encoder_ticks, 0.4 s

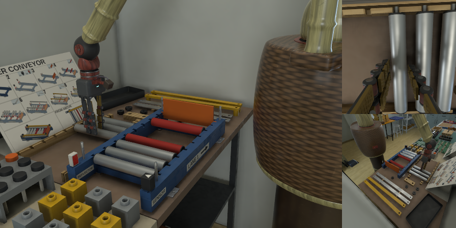R joints -30 64 25 53 0 38 7, 656 365 49, 0 0 -100, 39 -92 0, 34. Torso joints 412. Base. Camera -318 766 487, 74 -56 -36, -61 -79 -2
1705,2773,2327,2651,2052,2484,2124,34,412,0,0,2048

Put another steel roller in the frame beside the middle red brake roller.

1706,2781,2329,2647,2053,2475,2121,34,413,0,0,2048
